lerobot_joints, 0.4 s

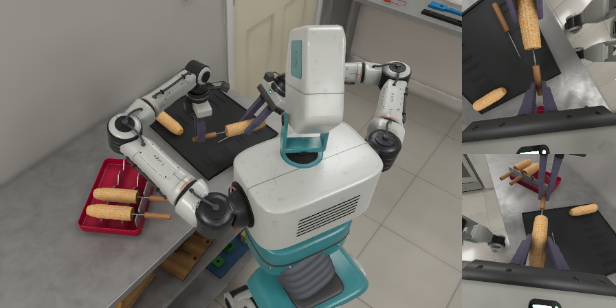R joints 95 49 -95 106 -63 51 -37, 463 -49 121, 6 68 -73, 100 -9 0, 39. L joints 107 27 -98 91 104 -92 -32, 477 115 130, 0 4 -100, -100 8 0, 15. Torso joints 329. Base. Camera -488 435 1134, 62 -28 -73, -42 -91 -2
{"right_j1.pos": 94.8, "right_j2.pos": 49.5, "right_j3.pos": -95.0, "right_j4.pos": 106.3, "right_j5.pos": -62.7, "right_j6.pos": 51.2, "right_j7.pos": -37.4, "right_grip.pos": 31, "left_j1.pos": 107.0, "left_j2.pos": 27.0, "left_j3.pos": -97.8, "left_j4.pos": 91.2, "left_j5.pos": 104.1, "left_j6.pos": -91.6, "left_j7.pos": -31.6, "left_grip.pos": 12, "t1.pos": 329.4, "forward.pos": 0.0, "left.pos": 0.0, "turn_left.pos": 0.0}

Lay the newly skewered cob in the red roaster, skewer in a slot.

{"right_j1.pos": 93.8, "right_j2.pos": 49.5, "right_j3.pos": -94.5, "right_j4.pos": 106.4, "right_j5.pos": -61.9, "right_j6.pos": 49.6, "right_j7.pos": -38.3, "right_grip.pos": 27, "left_j1.pos": 106.4, "left_j2.pos": 30.1, "left_j3.pos": -97.0, "left_j4.pos": 92.7, "left_j5.pos": 104.2, "left_j6.pos": -90.6, "left_j7.pos": -33.4, "left_grip.pos": 0, "t1.pos": 329.5, "forward.pos": 0.0, "left.pos": 0.0, "turn_left.pos": 0.0}
